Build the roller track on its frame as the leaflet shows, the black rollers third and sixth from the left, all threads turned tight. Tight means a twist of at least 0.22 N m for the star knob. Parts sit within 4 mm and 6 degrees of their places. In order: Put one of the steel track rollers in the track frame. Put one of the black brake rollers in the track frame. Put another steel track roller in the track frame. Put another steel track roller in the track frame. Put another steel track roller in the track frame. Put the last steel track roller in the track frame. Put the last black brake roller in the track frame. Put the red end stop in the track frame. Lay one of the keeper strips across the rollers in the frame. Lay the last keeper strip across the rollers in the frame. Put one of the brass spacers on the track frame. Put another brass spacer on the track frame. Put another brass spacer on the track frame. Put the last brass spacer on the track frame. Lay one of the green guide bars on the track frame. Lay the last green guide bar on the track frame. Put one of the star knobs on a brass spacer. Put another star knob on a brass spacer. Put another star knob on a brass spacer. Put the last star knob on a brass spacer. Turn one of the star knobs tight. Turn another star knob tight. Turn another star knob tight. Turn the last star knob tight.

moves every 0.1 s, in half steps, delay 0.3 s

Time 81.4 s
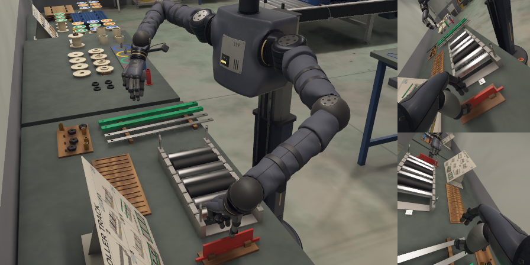C529 R443656615499599487473487405042t515518625i524575626m506575626r490540566l479539559e465599720 L522685456500600501540501408025t515473625i524433625m507434625r490460566l479461560e585613478

R405480590510532498500
R408480587508532497500
R423482576508528497500e505506504
R443486556507520498500e499508502
R465492533504512498500
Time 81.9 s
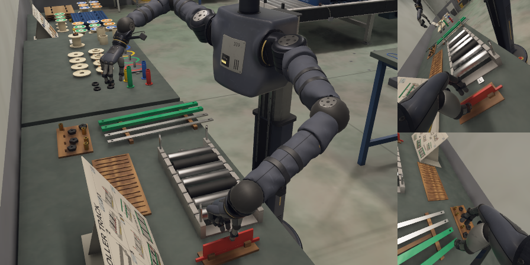C529 R418650640499600496446496416042t515518625i524575626m506575626r490540566l479539559e477590726 L522686456500600500540500408025t515473625i524433625m507434625r490460566l479461560e585614478

R488500514503504500500
hold
R501500498
hold
hold
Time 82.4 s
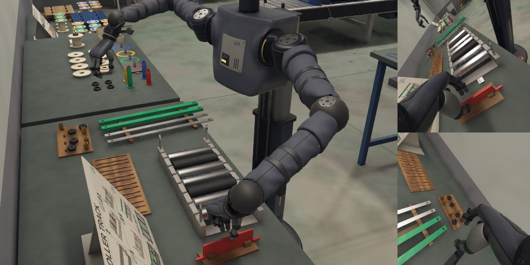C529 R407648651500600500435500424042t515518625i524575626m506575626r490540566l479539559e477591726 L522687456500600500540500408025t515473625i524433625m507434625r490460566l479461560e585613478

L500516500
L500530500
L500536500
L500532500
L500520500
hold
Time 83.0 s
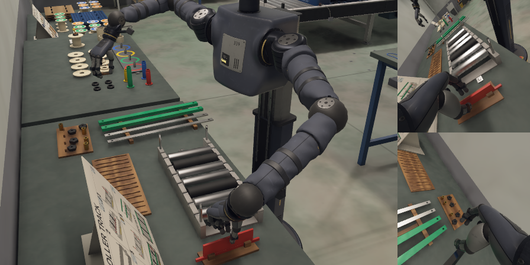C529 R407648651500600500435500424042t515518625i524575626m506575626r490540566l479539559e477591726 L522690456500600500540500408025t515473625i524433625m507434625r490460566l479461560e584615478

hold
hold
hold
hold
L500498497
hold
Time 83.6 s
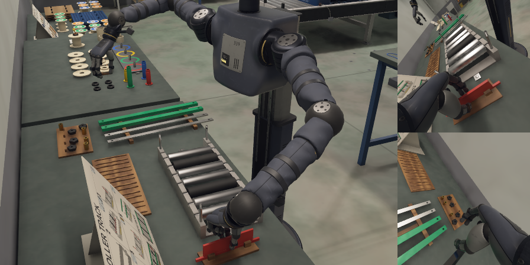C529 R407647651500600500435500424042t515518625i524575626m506575626r490540566l479539559e477591726 L522694456500600500540500408025t515473625i524433625m507434625r490460566l479461560e582617479

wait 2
Lt500494500i500505500m500505500
hold
Li500506500m500505500
Lt500495500i500506500m500505500
Lt500495500i500506500m500505500
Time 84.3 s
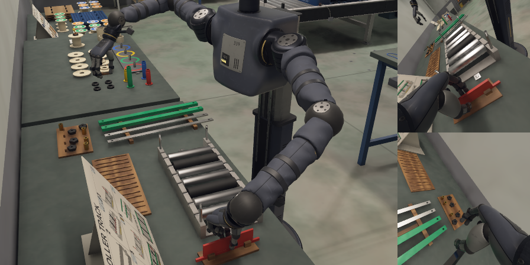C529 R407647651500600500435500424042t515518625i524575626m506575626r490540566l479539559e477591726 L522694455500600500540500408020t515471625i524436626m507436625r490460566l479461560e582617479

Lt500495500i500506500m500505500
Lt500495500i500506500m500505500
Lt500495500i500506500m500505500
Lt500498499i500502499
Lt501491497i499505498m499503498r500500499l500500499
